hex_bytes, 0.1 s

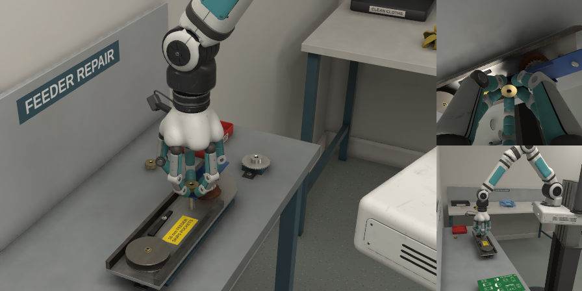R -35 638 977, 0 100 0, 98 0 -20, 23, tips 0 -19 147, 18 -6 147, 12 16 146, -12 16 147, -19 -6 147. Base. Camera 725, 1 50 87, 100 -2 0

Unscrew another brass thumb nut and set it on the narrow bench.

8027FD7FF800801624F468007E28008157F77FC8008008007F480E7FB7EC7F77FC800800800
